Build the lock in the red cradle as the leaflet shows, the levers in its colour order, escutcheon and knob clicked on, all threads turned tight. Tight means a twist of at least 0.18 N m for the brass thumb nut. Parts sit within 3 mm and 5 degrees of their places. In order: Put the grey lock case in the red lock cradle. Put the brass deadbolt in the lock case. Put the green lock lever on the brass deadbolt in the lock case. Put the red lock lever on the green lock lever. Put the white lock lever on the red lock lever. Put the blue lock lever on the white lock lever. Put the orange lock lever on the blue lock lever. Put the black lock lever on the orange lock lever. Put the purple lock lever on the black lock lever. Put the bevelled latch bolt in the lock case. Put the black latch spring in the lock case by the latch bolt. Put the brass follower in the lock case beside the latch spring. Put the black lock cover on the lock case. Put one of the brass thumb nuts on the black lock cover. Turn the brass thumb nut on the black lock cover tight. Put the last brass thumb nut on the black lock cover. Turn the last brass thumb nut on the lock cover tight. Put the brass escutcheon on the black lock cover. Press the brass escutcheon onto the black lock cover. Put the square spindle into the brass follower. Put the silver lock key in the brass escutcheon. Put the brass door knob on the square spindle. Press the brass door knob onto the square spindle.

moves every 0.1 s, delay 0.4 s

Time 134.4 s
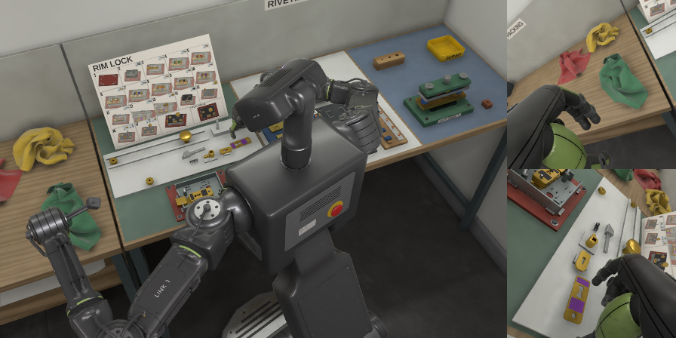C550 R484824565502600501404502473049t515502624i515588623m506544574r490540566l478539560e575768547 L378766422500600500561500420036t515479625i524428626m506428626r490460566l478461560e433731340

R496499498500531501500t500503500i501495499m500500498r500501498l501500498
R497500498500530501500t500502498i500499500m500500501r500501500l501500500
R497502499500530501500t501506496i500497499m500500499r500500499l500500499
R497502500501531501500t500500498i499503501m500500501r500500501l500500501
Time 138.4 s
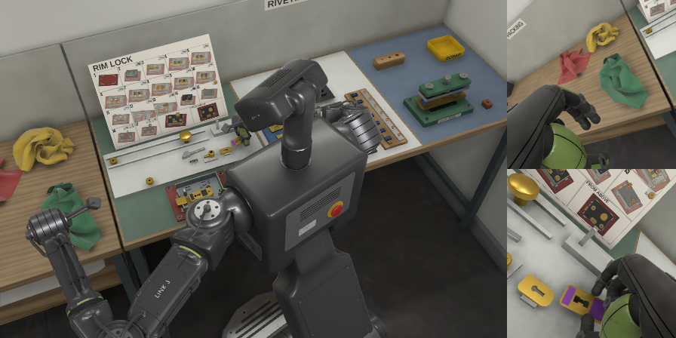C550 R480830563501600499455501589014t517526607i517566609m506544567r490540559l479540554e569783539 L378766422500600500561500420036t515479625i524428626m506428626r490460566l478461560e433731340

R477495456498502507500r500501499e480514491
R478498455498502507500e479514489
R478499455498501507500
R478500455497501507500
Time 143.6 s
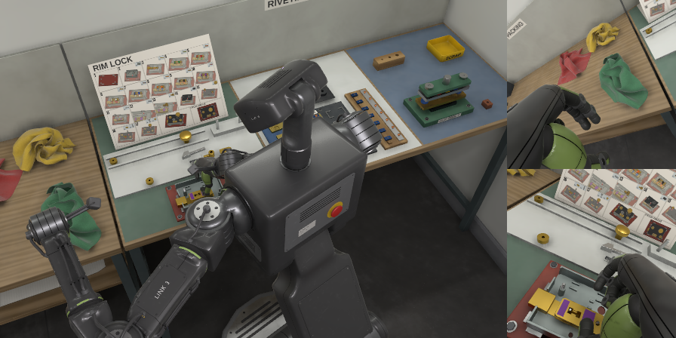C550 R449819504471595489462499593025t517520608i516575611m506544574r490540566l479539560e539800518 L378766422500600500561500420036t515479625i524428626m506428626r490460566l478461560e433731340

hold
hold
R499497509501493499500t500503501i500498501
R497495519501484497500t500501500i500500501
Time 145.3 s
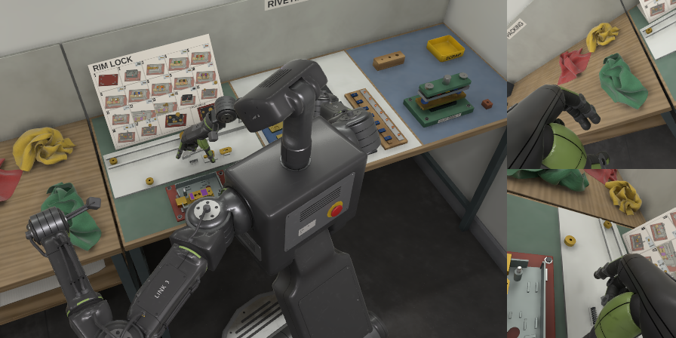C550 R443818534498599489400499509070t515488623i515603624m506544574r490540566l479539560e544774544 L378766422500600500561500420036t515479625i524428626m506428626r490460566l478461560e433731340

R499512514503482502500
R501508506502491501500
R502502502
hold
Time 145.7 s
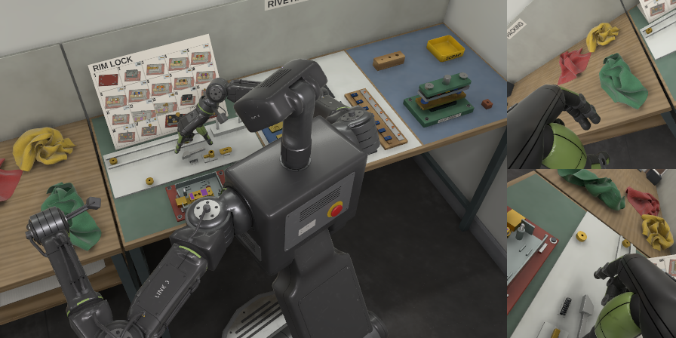C550 R440820549499600497410498457070t515488623i515603624m506544574r490540566l479539560e532768544 L377766422500600500561500420036t515479625i524428626m506428626r490460566l478461560e433731340

hold
R500505500500500500500
R500511499499499500500
R500514499
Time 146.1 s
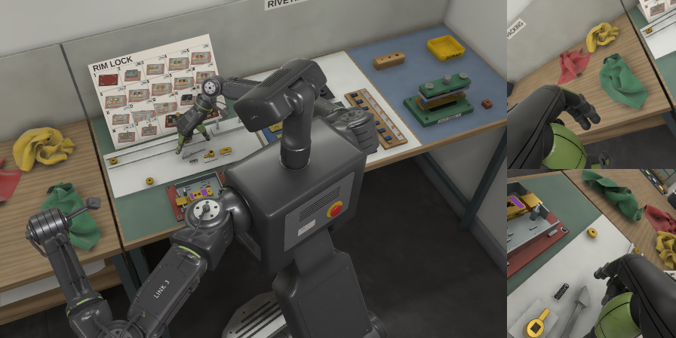C550 R440823551498600498416498446070t515488623i515603624m506544574r490540566l479539560e529768543 L378766422500600500561500420036t515479625i524428626m506428626r490460566l478461560e433731340

R501514500
R501512499
R501509500t500504501i500495501
R501505500
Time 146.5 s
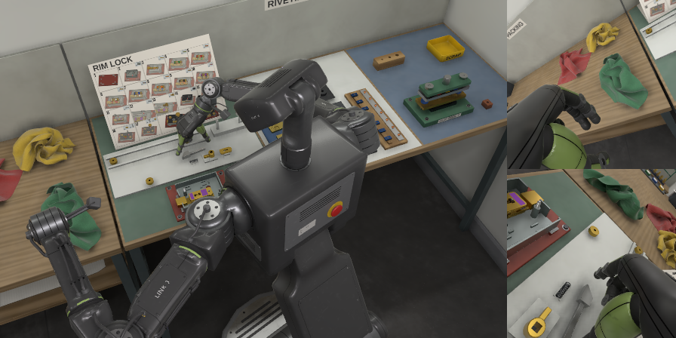C550 R439826551498600498416497446070t515488623i515603624m506544574r490540566l479539560e528769542 L378766422500600500561500420036t515479625i524428626m506428626r490460566l478461560e433731340

R501501500500501500500t500504501i500495500
Rt500508501i500504499
hold
hold
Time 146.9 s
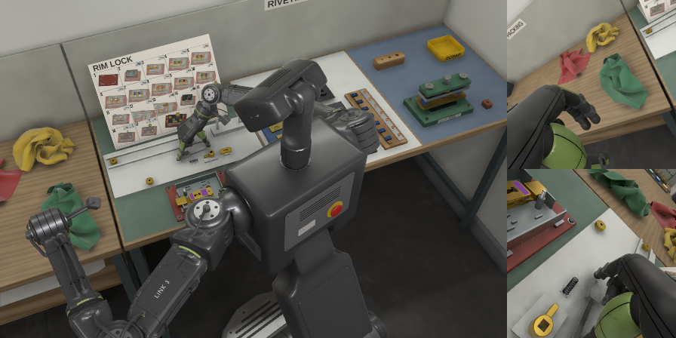C550 R439832551499600497416497445067t515490624i515600626m506544574r490540566l479539560e526771540 L378766422500600500561500420036t515479625i524428626m506428626r490460566l478461560e433731340

Rt500507500
R501500499500499501500t500508501
Rt500509501
Rt500509501
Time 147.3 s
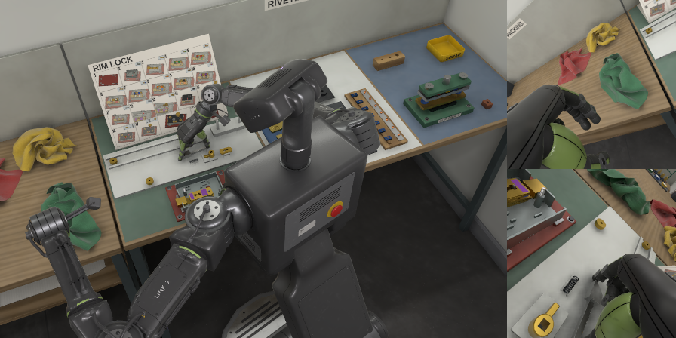C550 R439832551499600498416498446064t515492624i515600626m506544574r490540566l479539560e526771540 L378766422500600500561500420036t515479625i524428626m506428626r490460566l478461560e433731340

hold
R500500498
Rt499508501
Rt500503500i500499500
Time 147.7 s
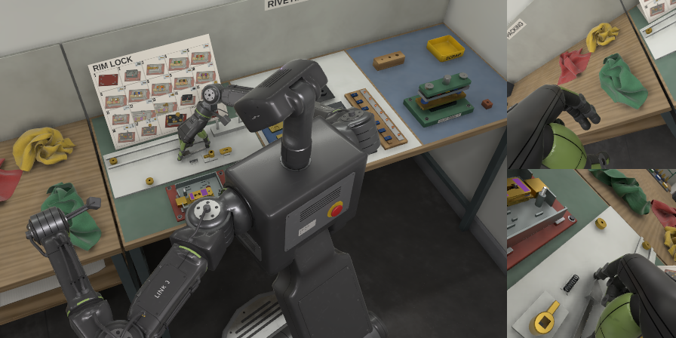C550 R440832551499600498416498446063t516495624i515602625m506544574r490540566l479539560e526771540 L378766422500600500561500420036t515479625i524428626m506428626r490460566l478461560e433731340

Rt500510501i500492502m500500499r500500499l500500499
R501496499t500517501i500486503m500500497r500500497l500500497
R501492499t500522501i500482503l501500497
R501490499m500500497r500500497
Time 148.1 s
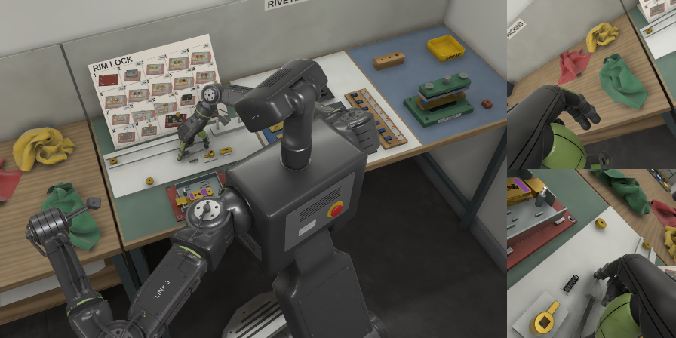C550 R439831551499600498416498446061t516497624i515602625m506544574r490540566l479539560e526771540 L378766422500600500561500420036t515479625i524428626m506428626r490460566l478461560e433731340

R501489500t501520500i501481503m500500497r500500497l501501497
R502488500m500500497
R502488500i500482503m500500497r500500497
Rm500500497r500500497l500500498
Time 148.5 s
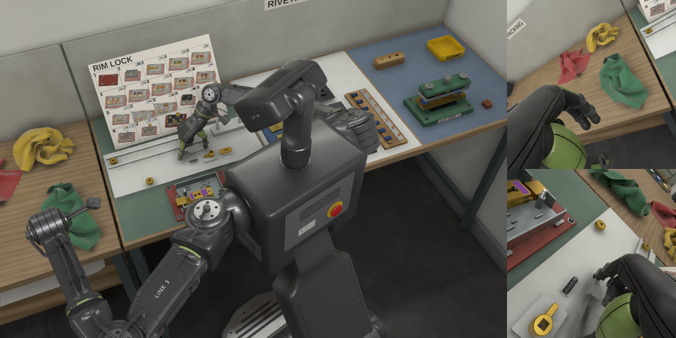C550 R439830551498600498416498445056t515500624i515599626m506544571r490540563l479539557e527771540 L377766422500600500561500420036t515479625i524428626m506428626r490460566l478461560e433731340

hold
Rm500500497r500501497l500500498
hold
R501497498
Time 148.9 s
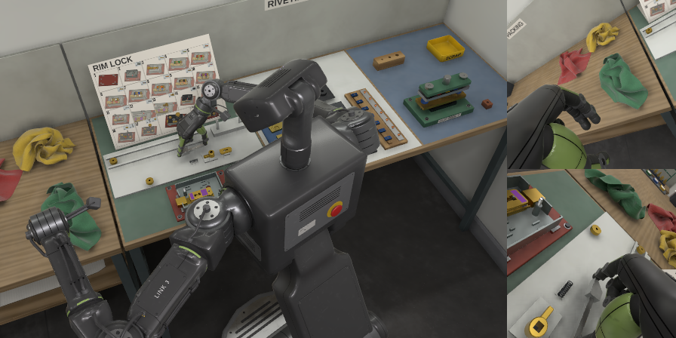C550 R439826551498600498416497445056t515500624i516599626m506544568r490540561l479540555e528770541 L378766422500600500561500420036t515479625i524428626m506428626r490460566l478461560e433731340

R501491492m500501498r500501499l500501499
R501485483501501500500
R500486467501503501500e516501505
R499491453502505501500i501481503r499501499l500501499e515503504
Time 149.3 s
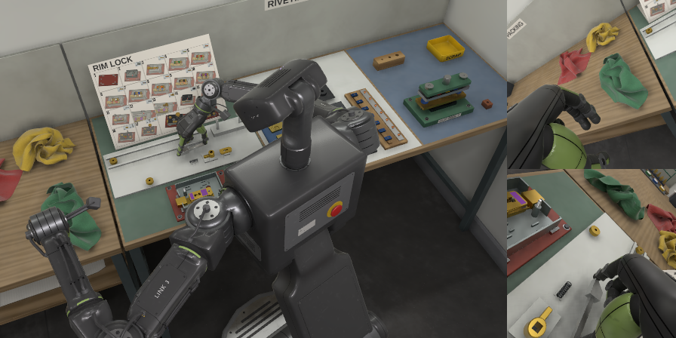C550 R439826551498600498416497445056t515501624i515600626m506544565r490541557l479540552e528770541 L377766422500600500561500420036t515479625i524428626m506428626r490460566l478461560e433731340

R499495446502506500500
R498497446502506501500
R498499450501505501500
R499500456500504500500
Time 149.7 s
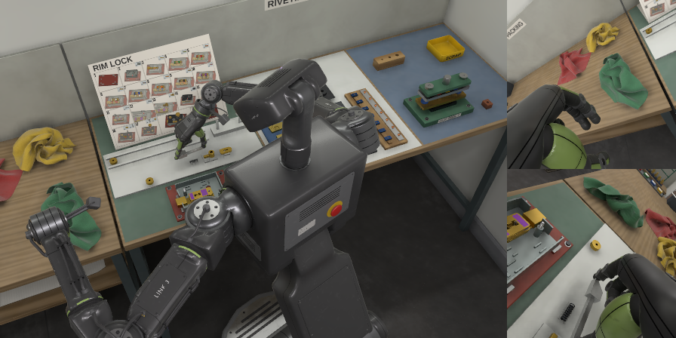C550 R439821538497600500414498449057t515501624i515600626m506545563r490541557l478541551e534770544 L378766422500600500561500420036t515479625i524428626m506428626r490460566l478461560e433731340

R500502472500502500500
R501503487
R501502496
hold
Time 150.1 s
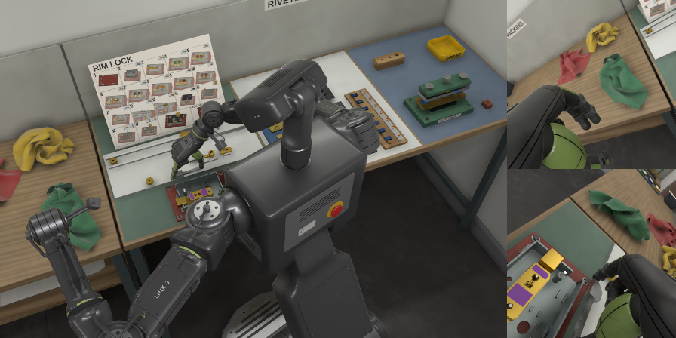C550 R438820518497600503411499455057t515500624i515599626m506545563r490542556l478542551e535773542 L378766422500600500561500420036t515479625i524428626m506428626r490460566l478461560e433731340

hold
hold
R501500500501501501500
R500502500
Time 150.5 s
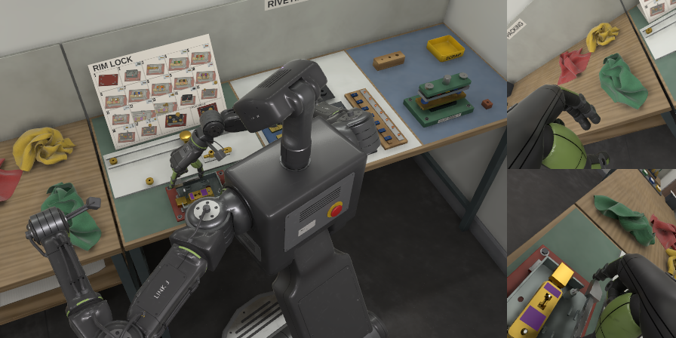C550 R438822512497600503410499456057t515500624i515599626m506545563r490542556l478542551e534775541 L378766422500600500561500420036t515479625i524428626m506428626r490460566l478461560e433731340

R500503500
R500502500
R500501500
hold
hold
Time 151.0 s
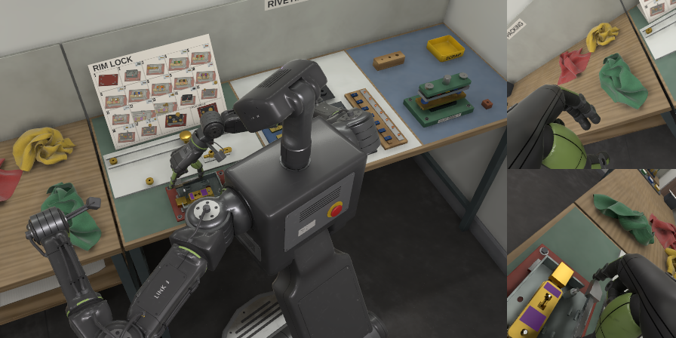C550 R438822512497600503410498457057t515500624i515599626m506545563r490542556l478542551e534775541 L378766422500600500561500420036t515479625i524428626m506428626r490460566l478461560e433731340

hold
hold
hold
R502498500
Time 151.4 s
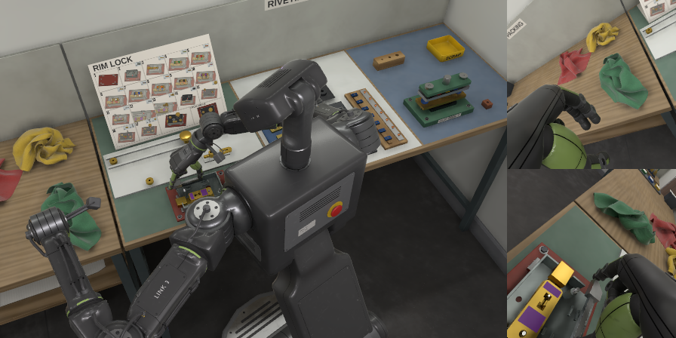C550 R437823513497600504410498457057t515500624i515599626m506545563r490542556l478542551e534776540 L378766422500600500561500420036t515479625i524428626m506428626r490460566l478461560e433731340

hold
R502498500
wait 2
R501500500
R501501500500500499500
R501503500
R501504500
R501506499
R501507499
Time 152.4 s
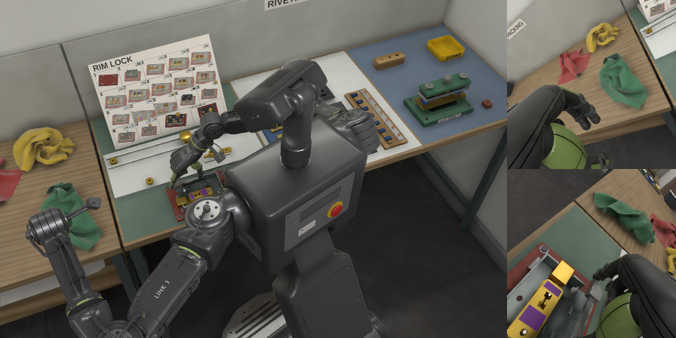C550 R438823513497600504410499457057t515500624i515599626m506545563r490542556l478542551e534776540 L378766422500600500561500420036t515479625i524428626m506428626r490460566l478461560e433731340

R501507499
R501506499
R501503499
R501501500
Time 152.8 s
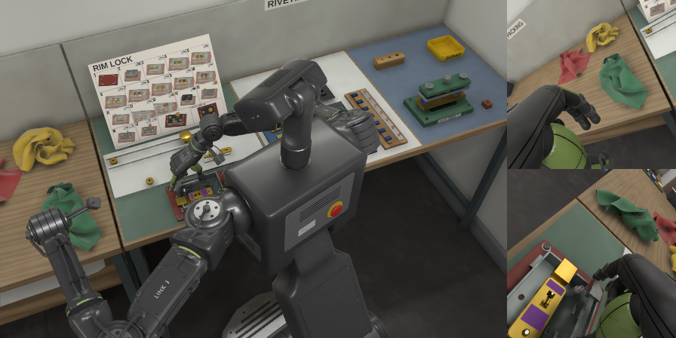C550 R437826513498600504410499457057t515500624i515599626m506545563r490542556l478542551e533776540 L378766422500600500561500420036t515479625i524428626m506428626r490460566l478461560e433731340

hold
R501500500
hold
R501500499
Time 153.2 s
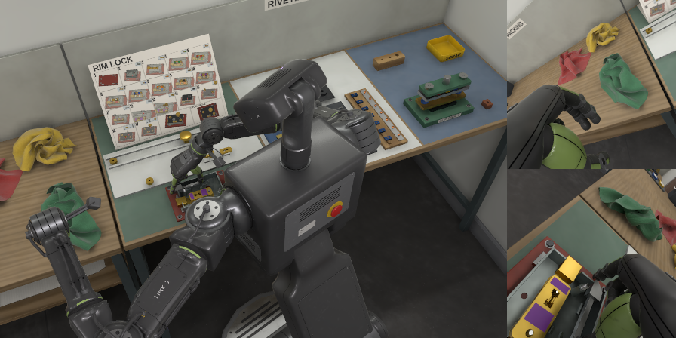C550 R437829512498600504410499457057t515500624i515599626m506545563r490542556l478542551e533778539 L378766422500600500561500420036t515479625i524428626m506428626r490460566l478461560e433731340

hold
R502500498
hold
hold
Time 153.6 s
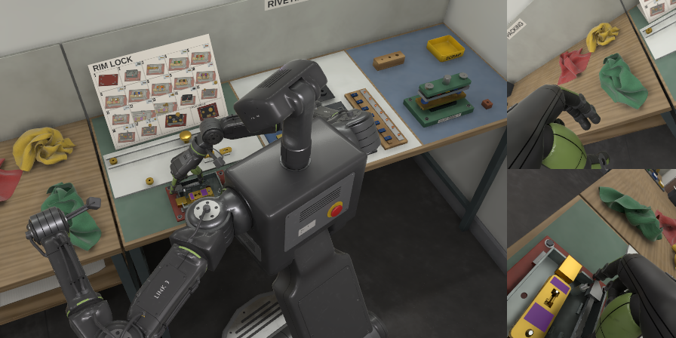C550 R437829512497600504410499457057t515500624i515599626m506545563r490542556l478542551e533778539 L378766422500600500561500420036t515479625i524428626m506428626r490460566l478461560e433731340

R501499501t502521500i500483502r500501500
R501499501
R500499502
hold
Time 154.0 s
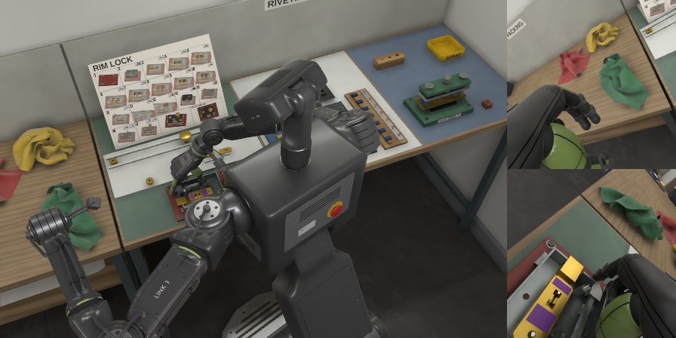C550 R437829512498600504410499457057t515500624i515599626m506545563r490542556l478542551e533778538 L377766422500600500561500420036t515479625i524428626m506428626r490460566l478461560e433731340

R501500500
hold
R501500499t499520500i500483503
hold
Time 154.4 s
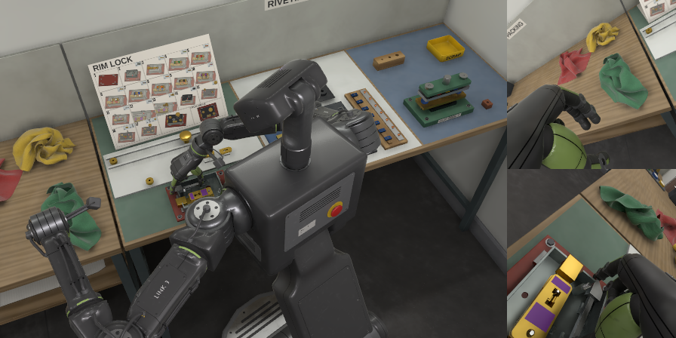C550 R437830512498600504410499457057t517500624i515599626m506545563r490543556l478542551e533778538 L378766422500600500561500420036t515479625i524428626m506428626r490460566l478461560e433731340

R500499499
hold
hold
R501499500
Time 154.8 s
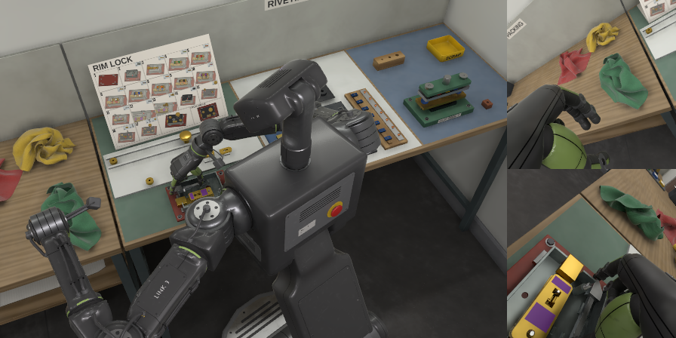C550 R437830512498600504410499457057t516500624i515599626m506545563r490543556l478542551e533778538 L378766422500600500561500420036t515479625i524428626m506428626r490460566l478461560e433731340

Rt500515501i501487503
Rt500505500i500496501
R501499500500501501500t500499500i500501500
Rt500497500i500502499
Rt500496500i500503499
hold
R502499500t500496500
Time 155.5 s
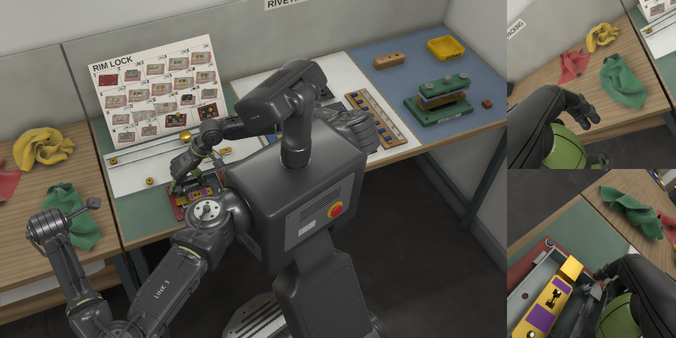C550 R437830512497600504410499457059t516499624i515601625m506545563r490543556l478542551e533778538 L377766422500600500561500420036t515479625i524428626m506428626r490460566l478461560e433731340

R502497500i500498501
R502494500t500496499i500496501
R501491500
R501489500m500500501
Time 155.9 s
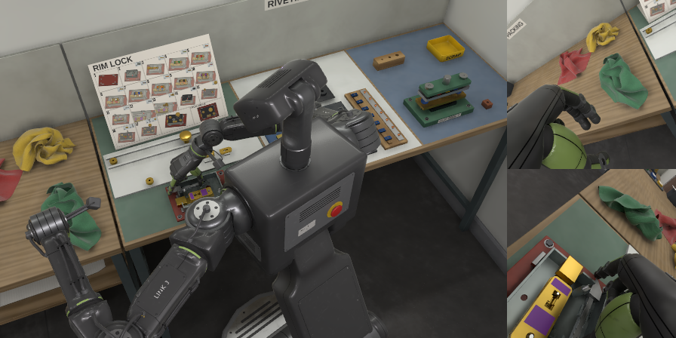C550 R437830512497600504409499458062t516497624i515604624m506545563r490543556l478542551e533778538 L378766422500600500561500420036t515479625i524428626m506428626r490460566l478461560e433731340

R501489500
R501489500t500497500i500504499m500499504r500500503l500499503
Ri500505499m500499507r500499504
Rt499499501i500505499m500499507r500498507l501498506
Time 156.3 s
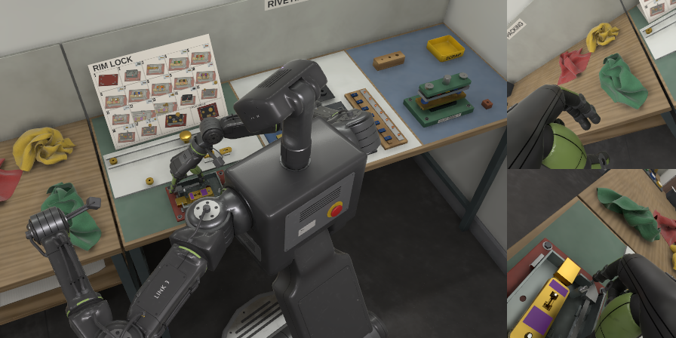C550 R437827512497600504409499458062t516494624i515596626m506545563r490543556l478542551e533777539 L378766422500600500561500420036t515479625i524428626m506428626r490460566l478461560e433731340

Ri500503499m500500506l500499504
Rm500500504r500500504l500500503
Rr500500502l500500502
R500502499r500500502
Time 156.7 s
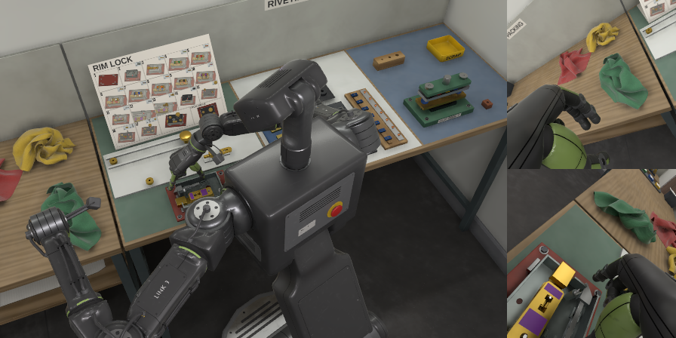C550 R437824512497600504409499458066t516491624i515600626m506543570r490541560l478540554e533776540 L378766422500600500561500420036t515479625i524428626m506428626r490460566l478461560e433731340

R499505498i500503499m500500501
R499507499r500500502l501500501
R499507499500499500500
R500507499
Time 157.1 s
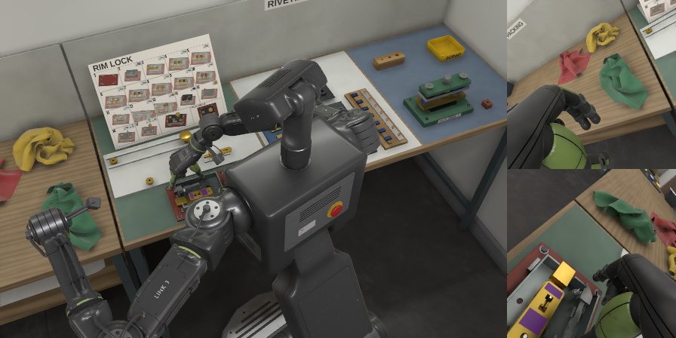C550 R437824512497600504409499458064t515492624i515599626m506543573r490541564l478540558e533776540 L378766422500600500561500420036t515479625i524428626m506428626r490460566l478461560e433731340

R501506500r500499500l500499501
R500503500
R499501499
hold
